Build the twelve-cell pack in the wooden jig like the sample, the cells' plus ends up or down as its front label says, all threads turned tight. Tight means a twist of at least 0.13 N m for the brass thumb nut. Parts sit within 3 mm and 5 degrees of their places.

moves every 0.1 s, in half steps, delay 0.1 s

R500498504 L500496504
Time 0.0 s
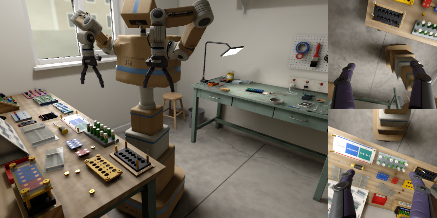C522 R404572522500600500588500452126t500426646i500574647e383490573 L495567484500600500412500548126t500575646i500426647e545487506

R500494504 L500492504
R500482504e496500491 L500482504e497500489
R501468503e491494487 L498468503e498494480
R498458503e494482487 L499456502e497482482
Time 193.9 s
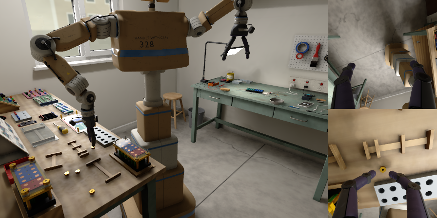C522 R412635475500600500448500585030t500477646i500523647e375522475 L590535507500600500409500459126t500575646i500426647e606460558

hold
R503498502
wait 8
R498512503
R497526505
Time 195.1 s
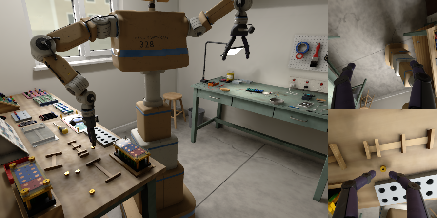C522 R412635475500600500448500585030t500477646i500523647e375522475 L590535507500600500409500459126t500575646i500426647e606460558

R497528505
R500522504
R501512503
hold
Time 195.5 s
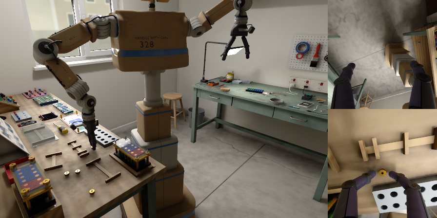C522 R412641475500600500448500585030t500477646i500523647e377526474 L590535507500600500409500459126t500575646i500426647e606460558

hold
R499498502
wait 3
R502498501t500505500i500495500
R502498501500498500500
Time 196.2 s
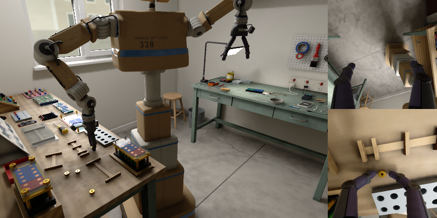C522 R411641475500600500448500585029t500477646i500523647e377526475 L590535507500600500409500459126t500575646i500426647e606460558

Rt500505500i500495500
R501496503500502500500t500505500i500495500
Rt500505500i500495500
Rt500505500i500495500
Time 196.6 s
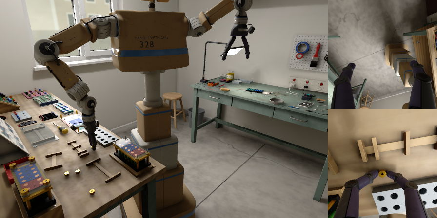C522 R412641475500600500448500585017t500483646i500517647e378526474 L590535507500600500409500459126t500575646i500426647e606460558

R499498502t500501499i500498499
R499494502t500504498i500493497
R501474503t500507496i500489495
R501450503t500509497i500487495
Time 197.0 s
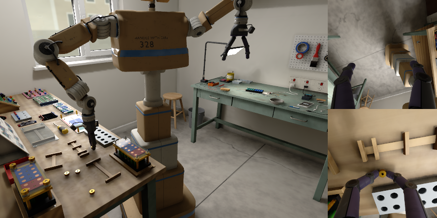C522 R412640475500600500448500585014t500484646i500515646e377526474 L590535507500600500409500459126t500575646i500426647e606460558

R499422502
R501400503500498500500t500508497
R504398500500492500500
R511410497500482500500
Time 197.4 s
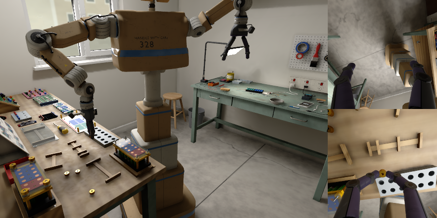C522 R412623475500600500447501585013t500485646i500515646e371517477 L590535507500600500409500459126t500575646i500426647e606460558

R524442489502454501500
R537474483502426501500e534496465
R544492478502412501500e546504456
R546496479499408502500e547506459
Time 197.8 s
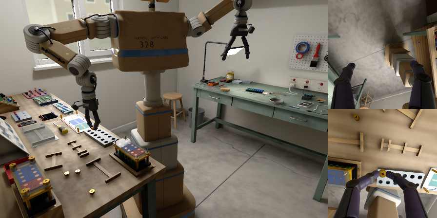C522 R418613472500600500418500557012t500486646i500515646e371512475 L590535507500600500409500459126t500575646i500426647e606460558

R545498481500410500500e547504463
R547498482500410500500
R545498481500412500500
R545496481498412499500
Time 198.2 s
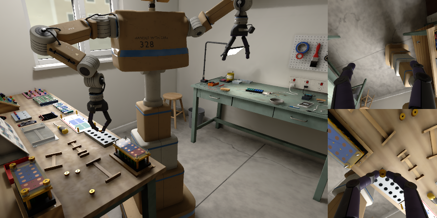C522 R428613468500600500400500493012t500486646i500515646e382513467 L590535507500600500409500459126t500575646i500426647e606460558

R545496481498410499500
R543498480500410500500
R544498478500410500500
R542498482498414499500
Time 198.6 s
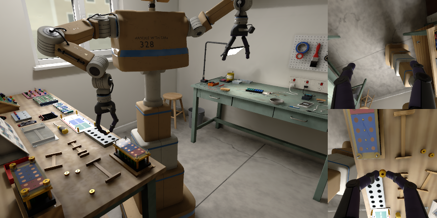C522 R437613463500600500427500432012t500486646i500515646e391514461 L590535507500600500409500459126t500575646i500426647e606460558

R534502488498426499500e541494483
R524508492500442500500
R516520493500468500500
R508528498500490500500
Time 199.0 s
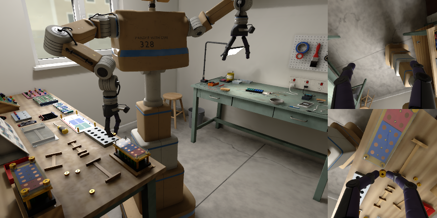C522 R444615459500600500469500405012t500486646i500515646e400513458 L590535507500600500409500459126t500575646i500426647e606460558

R503520499
hold
hold
hold
hold
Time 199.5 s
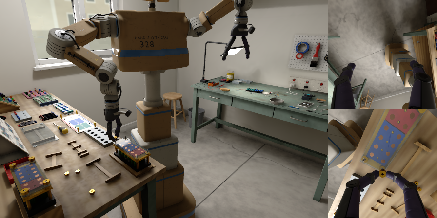C522 R445618459500600500470500404012t500486646i500515646e402516458 L590535507500600500409500459126t500575646i500426647e606460559

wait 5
R498500503
R500504504
R500506504
R499506502
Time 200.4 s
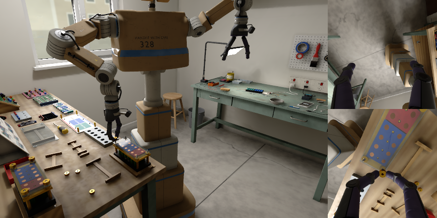C522 R445619459500600500470500405012t500486646i500515646e402516458 L590535507500600500409500459126t500575646i500426647e606460558

R499508502
R499508502
R499504502
hold
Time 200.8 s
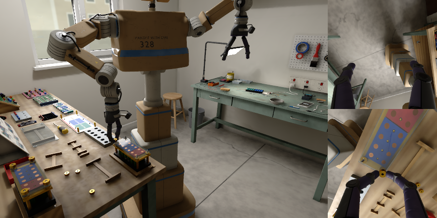C522 R445621459500600500470500405012t500486646i500515646e403518458 L590535507500600500409500459126t500575646i500426647e606460558

hold
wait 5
R499498502500546500500
R499498502500592500500
R499498502500610500500
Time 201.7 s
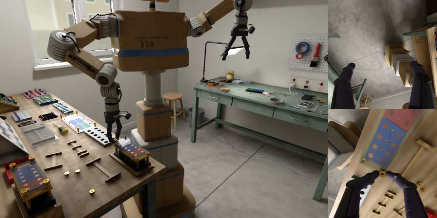C522 R445622459500600500467500406012t500485646i500515646e402518458 L590535507500600500409500459126t500575646i500426647e606460558

R499498502500610500500
R499498502498610499500
R499496502498610499500
R499496502500610500500
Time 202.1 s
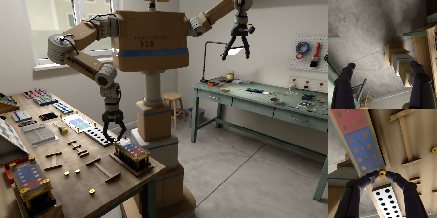C522 R445622459500600500409500458012t500485646i500514646e400522460 L590535507500600500409500459126t500575646i500426647e606460558

R499498502500610500500
R497498501500612500500e501508503
R497498501500610500500
R499498502500612500500
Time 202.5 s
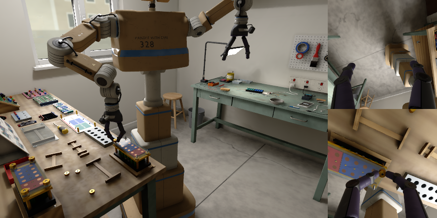C522 R445622459500600500408500539012t500485646i500514646e399524461 L590535507500600500409500459126t500575646i500426647e606460558

R499498502500612500500
R499498502500610500500
R498498503500608500500
R498496503500612500500
